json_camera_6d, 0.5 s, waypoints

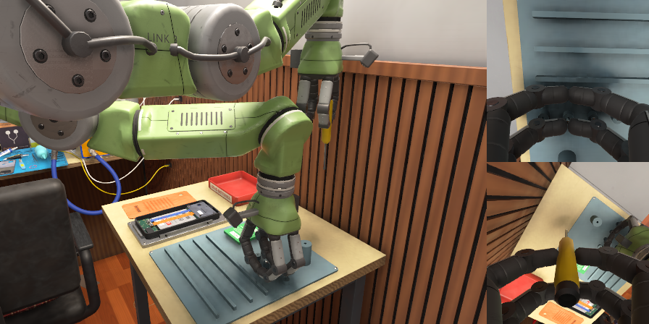R 133 -63 644, 0 94 33, -38 31 -87, 11, tips 18 -14 130, 18 13 130, -18 6 129, -18 -6 129. L 42 189 607, -5 95 30, -54 -28 79, 0, tips 18 7 130, 18 -7 130, -18 -8 130, -18 8 131. Base. Camera 1218, 0 -94 -34
{"right": {"position": [0.133, -0.063, 0.644], "rotation": [0.926, 0.128, -0.354, -0.377, 0.309, -0.873], "gripper": 0.011, "thumb": [0.018, -0.014, 0.130], "index": [0.018, 0.013, 0.130], "middle": [-0.018, 0.006, 0.129], "ring": [-0.018, -0.006, 0.129]}, "left": {"position": [0.042, 0.189, 0.607], "rotation": [-0.839, 0.120, -0.530, -0.541, -0.281, 0.793], "gripper": 0.000, "thumb": [0.018, 0.007, 0.130], "index": [0.018, -0.007, 0.130], "middle": [-0.018, -0.008, 0.130], "ring": [-0.018, 0.008, 0.131]}, "base": [0.000, 0.000, 0.000]}

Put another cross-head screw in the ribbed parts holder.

{"right": {"position": [0.133, -0.063, 0.644], "rotation": [0.926, 0.127, -0.354, -0.377, 0.308, -0.874], "gripper": 0.000, "thumb": [0.018, -0.006, 0.126], "index": [0.018, -0.001, 0.122], "middle": [-0.018, -0.005, 0.123], "ring": [-0.018, 0.005, 0.123]}, "left": {"position": [0.042, 0.191, 0.609], "rotation": [-0.839, 0.120, -0.530, -0.541, -0.281, 0.793], "gripper": 0.000, "thumb": [0.018, 0.005, 0.129], "index": [0.018, -0.005, 0.129], "middle": [-0.018, -0.006, 0.129], "ring": [-0.018, 0.005, 0.129]}, "base": [0.000, 0.000, 0.000]}
